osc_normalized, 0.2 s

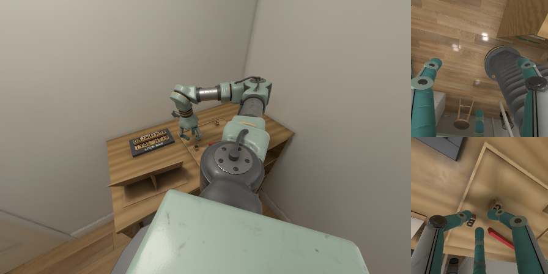R 256 -570 923, -8 -11 -99, -73 -67 14, 34, tips 0 -25 146, 22 13 147, -22 12 147. L 423 160 1089, 0 0 -100, 0 -100 0, 142, tips 0 82 147, 71 -41 147, -71 -41 147. Base. Head -74 43. Camera 47 -82 1412, 20 -70 -68, -96 -27 0

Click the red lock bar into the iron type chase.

[-0.330, -0.138, -0.001, 0.027, -0.068, -0.345, 0.52, 0.000, 0.000, 0.000, 0.000, 0.000, 0.000, 0.000, 0.000, 0.000, 0.000, 0.000, 0.000, 0.000, 0.000, 0.000, -1.00, 0.000, 0.000, 0.000, 0.000, 0.000, 0.000, 0.000, 0.000, 0.000, 0.000, 0.000, 0.000, 0.000, 0.000]
